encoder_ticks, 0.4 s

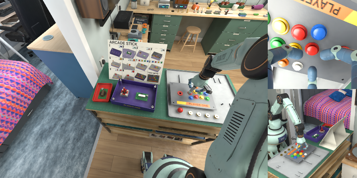R joints 15 34 96 3 43 -96, 499 -138 58, 0 0 -100, 18 98 0, 34, tips 0 -27 133, 21 12 132, -21 12 132. Torso joints 284. Base. Camera 43 220 673, 56 7 -83, 13 -99 0
2220,2439,3135,2081,2539,951,34,0,-27,133,21,12,132,-21,12,132,284,0,0,2048

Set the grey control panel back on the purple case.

2219,2442,3136,2081,2534,951,34,0,-25,132,22,13,133,-22,12,132,284,0,0,2048
